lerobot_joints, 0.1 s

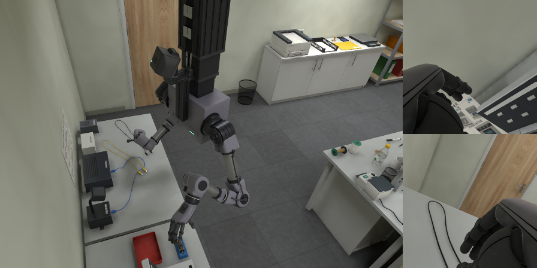R joints -38 19 100 -33 -95 141, 102 -535 131, -2 -41 -91, -51 -78 36, 12, tips 15 34 124, 22 60 125, 5 61 125, -11 40 66, -27 37 59. L joints -2 32 142 4 -95 7, 416 401 427, 14 41 -90, -99 3 -14, 96, tips 15 12 123, 26 -105 124, 5 -106 125, -16 -106 122, -40 -102 103. Torso joints 602. Base. Camera 831 893 1535, -53 -54 -65, -75 66 6
{"right_j1.pos": -38.0, "right_j2.pos": 19.3, "right_j3.pos": 99.9, "right_j4.pos": -33.4, "right_j5.pos": -94.9, "right_j6.pos": 140.7, "right_grip.pos": 12, "right_thumb_x.pos": 15.2, "right_thumb_y.pos": 33.8, "right_thumb_z.pos": 124.4, "right_index_x.pos": 21.6, "right_index_y.pos": 60.4, "right_index_z.pos": 125.1, "right_middle_x.pos": 5.0, "right_middle_y.pos": 60.5, "right_middle_z.pos": 125.0, "right_ring_x.pos": -11.3, "right_ring_y.pos": 39.7, "right_ring_z.pos": 66.1, "right_little_x.pos": -27.0, "right_little_y.pos": 37.2, "right_little_z.pos": 59.5, "left_j1.pos": -1.9, "left_j2.pos": 31.5, "left_j3.pos": 142.0, "left_j4.pos": 3.6, "left_j5.pos": -95.1, "left_j6.pos": 7.4, "left_grip.pos": 100, "left_thumb_x.pos": 15.0, "left_thumb_y.pos": 12.0, "left_thumb_z.pos": 123.1, "left_index_x.pos": 25.9, "left_index_y.pos": -105.4, "left_index_z.pos": 124.4, "left_middle_x.pos": 5.0, "left_middle_y.pos": -106.2, "left_middle_z.pos": 125.3, "left_ring_x.pos": -16.1, "left_ring_y.pos": -106.3, "left_ring_z.pos": 121.7, "left_little_x.pos": -39.7, "left_little_y.pos": -102.0, "left_little_z.pos": 103.2, "t1.pos": 602.1, "forward.pos": 0.0, "left.pos": 0.0, "turn_left.pos": 0.0}

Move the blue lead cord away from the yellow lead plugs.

{"right_j1.pos": -38.3, "right_j2.pos": 19.1, "right_j3.pos": 99.9, "right_j4.pos": -33.5, "right_j5.pos": -94.8, "right_j6.pos": 140.7, "right_grip.pos": 12, "right_thumb_x.pos": 15.3, "right_thumb_y.pos": 33.4, "right_thumb_z.pos": 124.5, "right_index_x.pos": 21.5, "right_index_y.pos": 60.6, "right_index_z.pos": 125.1, "right_middle_x.pos": 5.0, "right_middle_y.pos": 60.6, "right_middle_z.pos": 125.0, "right_ring_x.pos": -11.3, "right_ring_y.pos": 39.6, "right_ring_z.pos": 66.7, "right_little_x.pos": -27.0, "right_little_y.pos": 37.4, "right_little_z.pos": 60.4, "left_j1.pos": -2.5, "left_j2.pos": 32.4, "left_j3.pos": 142.2, "left_j4.pos": 4.0, "left_j5.pos": -94.9, "left_j6.pos": 8.2, "left_grip.pos": 100, "left_thumb_x.pos": 15.0, "left_thumb_y.pos": 11.9, "left_thumb_z.pos": 123.1, "left_index_x.pos": 25.9, "left_index_y.pos": -105.4, "left_index_z.pos": 124.4, "left_middle_x.pos": 5.0, "left_middle_y.pos": -106.2, "left_middle_z.pos": 125.3, "left_ring_x.pos": -16.1, "left_ring_y.pos": -106.3, "left_ring_z.pos": 121.7, "left_little_x.pos": -39.7, "left_little_y.pos": -102.0, "left_little_z.pos": 103.2, "t1.pos": 602.1, "forward.pos": -4.2, "left.pos": 2.3, "turn_left.pos": 0.7}
